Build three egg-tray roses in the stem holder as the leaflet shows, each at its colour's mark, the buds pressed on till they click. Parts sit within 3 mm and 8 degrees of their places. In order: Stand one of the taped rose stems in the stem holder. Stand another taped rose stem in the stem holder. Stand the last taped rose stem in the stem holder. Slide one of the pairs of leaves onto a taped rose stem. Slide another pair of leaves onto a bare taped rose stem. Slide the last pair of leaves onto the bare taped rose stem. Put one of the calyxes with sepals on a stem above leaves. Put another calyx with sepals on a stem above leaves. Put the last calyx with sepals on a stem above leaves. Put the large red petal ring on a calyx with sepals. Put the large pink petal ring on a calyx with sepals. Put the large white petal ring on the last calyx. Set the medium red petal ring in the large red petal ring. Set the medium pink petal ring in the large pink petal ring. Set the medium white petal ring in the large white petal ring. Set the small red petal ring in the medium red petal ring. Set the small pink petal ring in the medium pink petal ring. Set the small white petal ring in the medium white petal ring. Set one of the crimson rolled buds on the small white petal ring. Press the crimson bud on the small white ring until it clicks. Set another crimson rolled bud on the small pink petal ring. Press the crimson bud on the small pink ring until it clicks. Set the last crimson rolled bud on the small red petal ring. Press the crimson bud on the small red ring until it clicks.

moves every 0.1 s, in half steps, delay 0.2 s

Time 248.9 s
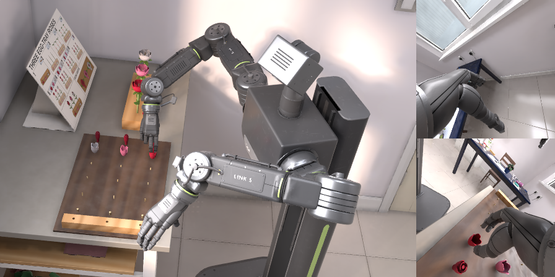C540 R484835627501600500503500400037t513514605i520564605m505564605r492534556l482533550e536761689 L496763470500600500580500560081t513510603i518411604m503410605r489410602l476412586e585710456

R502522500t500503500i500498500m500498500r500500499
Rt500499500i500500501m500500501r500500501
hold
hold
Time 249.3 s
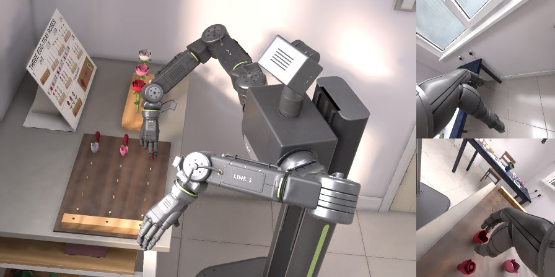C540 R484840627501600500502500400033t513517605i520562605m505562605r492534555l482532550e534762688 L496763470500600500580500560081t513510603i518411604m503410605r489410602l476412586e585710456

Ri500500499m500500499
hold
Rt500505500i500494499m500494499r500500499
R504498499i500496500m500495500
Ri500496500
Rt500504500i500496500m500496500
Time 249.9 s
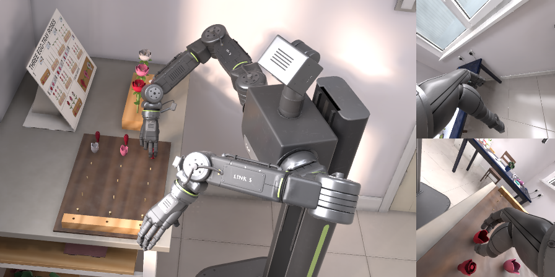C540 R484841627501600500502500400029t513518604i520559605m505559605r492534556l482532550e534762688 L496763470500600500580500560081t513510603i518411604m503410605r489410602l476412586e585710456

Rt500504500m500496500
Rt500504500i500496500m500495500
Rt500499500i500498500m500501500
Rt500504499i500499500m500499499
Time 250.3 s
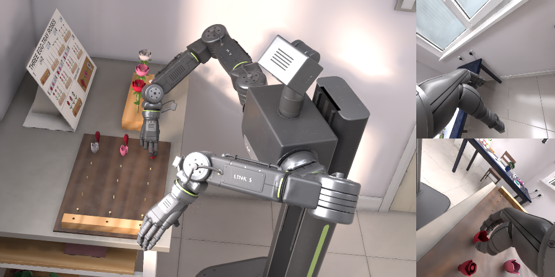C540 R484841627501600500502500400021t513522605i520555605m505555605r492534555l482532550e534762688 L496763470500600500580500560081t513510603i518411604m503410605r489410602l476412586e585710456

Rt501509498i499498500m500497499r500500498l500500498
Ri499498499l501500498
R502490500t500507499i499497499m500496499r500500497l501500498
R501474498t500506499l501500498
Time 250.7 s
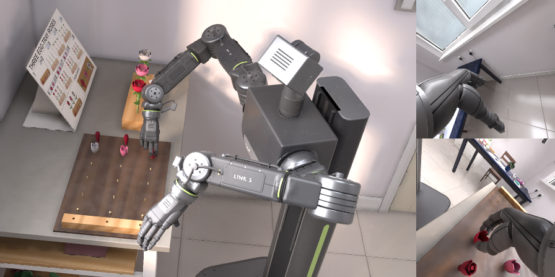C540 R484841627501600500502500400020t513523604i520555606m506555605r492534554l482532549e534762688 L496763470500600500580500560081t513510603i518411604m503410605r489410602l476412586e585710456

R502460500500504502500i500496499r500500498l500500498
R502456500500510502500r500500498
R500454506500522500500
R497452513498532500500r500501498l500501499
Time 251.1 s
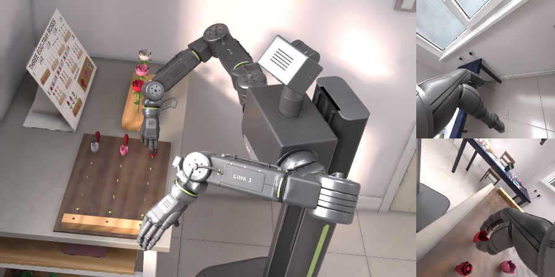C540 R484837627500600500501500400020t513523605i520555605m506555605r492533552l483532547e535762689 L496763470500600500580500560081t513510603i518411604m503410605r489410602l476412586e585710456

R490444527498542500500t501507498
R486432541500546500500l500501499
R484428550500546500500m499496498r500501499l500501499e559488514
R484428550500548500500
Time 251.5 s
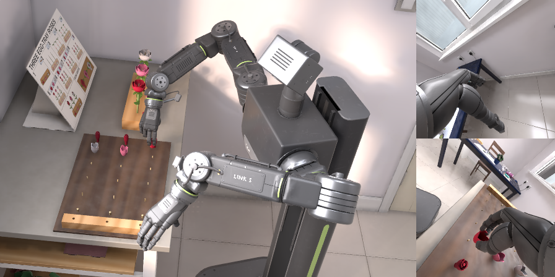C540 R483828630500600500483500401019t513523604i520555605m506555605r492534550l482533545e541759691 L496763470500600500580500560081t513510603i518411604m503410605r489410602l476412586e585710456

R483434548500548500500
R485438547500548500500
R485438547500548500500
R485438547500548500500
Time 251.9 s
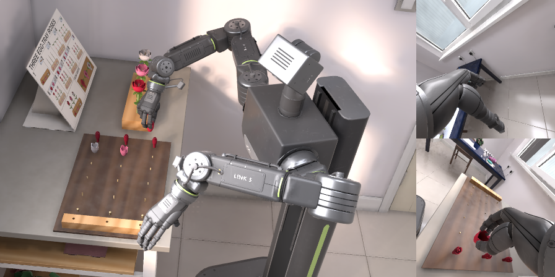C540 R480817638500600500457500410019t513523604i520555605m505555605r492535549l482534545e551757692 L496763470500600500580500560081t513510603i518411604m503410605r489410602l476412586e585710456

R485438545500548500500
R485438545500546500500
R483438548500546500500
R483440548500548500500
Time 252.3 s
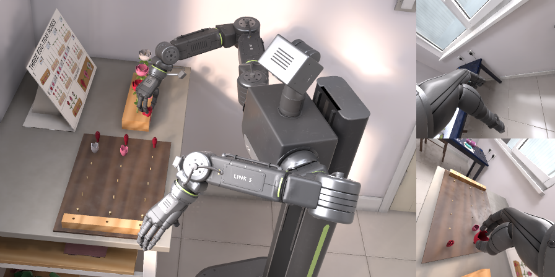C540 R478807646500600500434500425019t513523604i520555605m505555605r492535549l482534545e558755693 L496763470500600500580500560081t513510603i518411604m503410605r489410602l476412586e585710456

R484444550500548502500t499507498m501497499r500501499l500501499
R482450552500548502500e518494499
R483454554500548502500e512498499
R481460556500548500500
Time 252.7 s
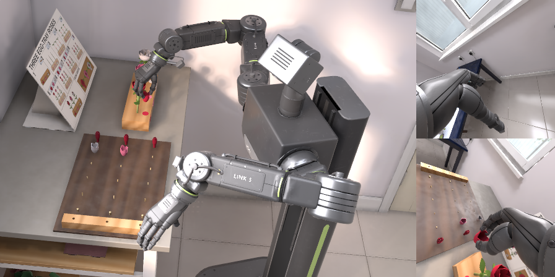C540 R475797654500600499416500445019t513523604i520555605m505555605r492536549l482535544e562753693 L496763470500600500580500560081t513510603i518411604m503410605r489410602l476412586e585710456

R480466559502548500500
R478472561502548500500
R477478564502548500500
R475482566500546502500
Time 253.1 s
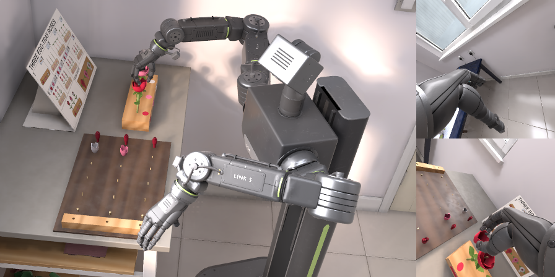C540 R471791663500600499405500470019t512523604i520555605m506555605r492536548l482535544e564752692 L496763470500600500580500560081t513510603i518411604m503410605r489410602l476412586e585710456

R478490561500542502500
R482494552500536502500
R489496538502526500500t502507499m499496499
R495498520
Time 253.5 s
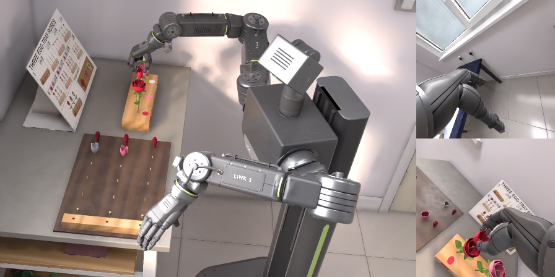C540 R467788674500600499400500495019t512523604i520555605m506555605r492536548l482535544e563751692 L496763470500600500580500560081t513510603i518411604m503410605r489410602l476412586e585710456

hold
hold
hold
hold
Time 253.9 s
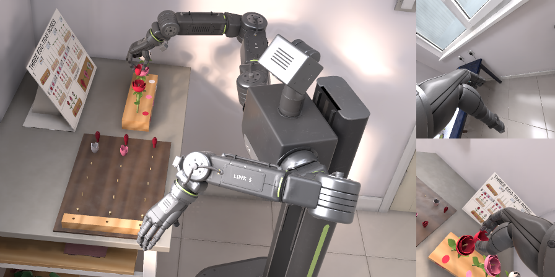C540 R466788678500600500400500504019t513523604i520555605m505555605r492536548l482535544e562750692 L496763470500600500580500560081t513510603i518411604m503410605r489410602l476412586e585710456

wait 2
R506510499500494502500
R507522496500490502500t499507498
R509532496500488500500
R507536496500488500500
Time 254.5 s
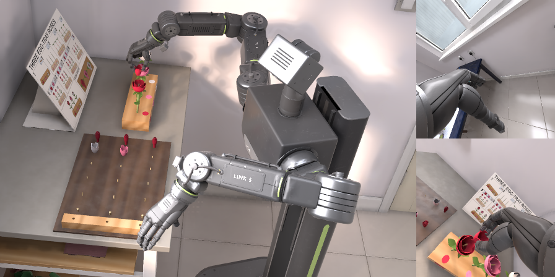C540 R466789677500600500400500503019t513523604i520555605m505555605r492536548l482535544e562750692 L496763470500600500580500560081t513510603i518411604m503410605r489410602l476412586e585710456

R506532499
R504526499
R504520499
R502516500
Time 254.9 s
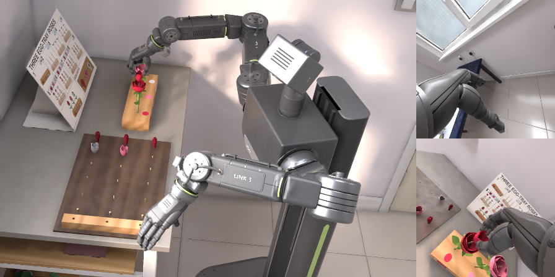C540 R467795677500600500400500497019t512523604i520555605m505555605r492536548l482535544e564750692 L496763470500600500580500560081t513510603i518411604m503410605r489410602l476412586e585710456

R502514500
R502514500
R500518498
R498520499
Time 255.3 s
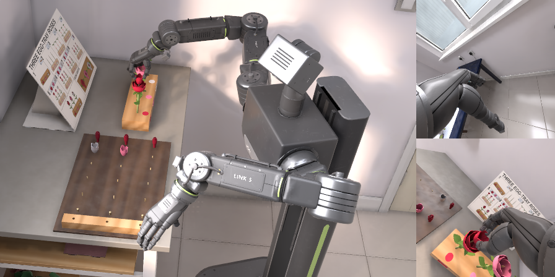C540 R467798677500600500400500496019t512523604i520555605m505555605r492536548l482535544e564750692 L496763470500600500580500560081t513510603i518411604m503410605r489410602l476412586e585710456

R498520499
R498516499
hold
hold
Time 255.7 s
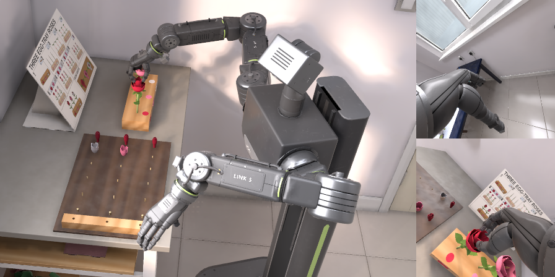C540 R466801677500600500400500496019t512523604i520555605m505555605r492536548l482535544e563750692 L496763470500600500580500560081t513510603i518411604m503410605r489410602l476412586e585710456

R502500500
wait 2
Rt501504500i499498500m500498500
Rt500501500i500499500m500499500
Rt500499500i500501500m500501500
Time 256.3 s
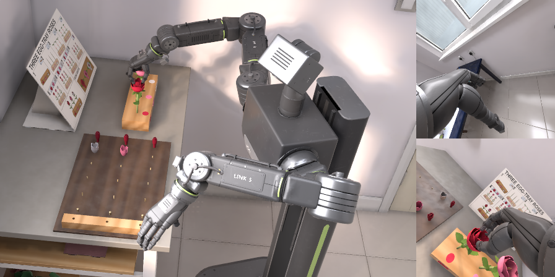C540 R466802677500600500400500496019t512523604i520555605m505555605r492536548l482535544e562750692 L496763470500600500580500560081t513510603i518411604m503410605r489410602l476412586e585710456

Rt500498500i500502500m500502500
Rt500498500i500503500m500503500
Rt500497500i500503500m500503500
Rt500496500i500505500m500505500r500500501l500500501
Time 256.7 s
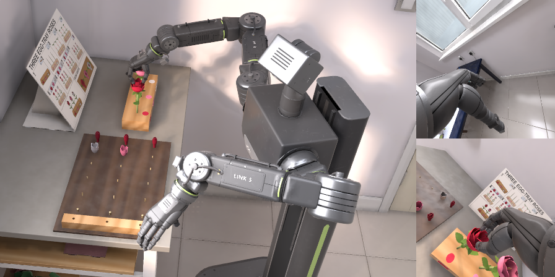C540 R466802677500600500400500496022t512521605i520556605m505556605r492536548l482535544e562750692 L496763470500600500580500560081t513510603i518411604m503410605r489410602l476412586e585710456

Rl501498503
Ri500503500m500503500r500498504
Rr500499503l500499502
Ri500501500l500500501
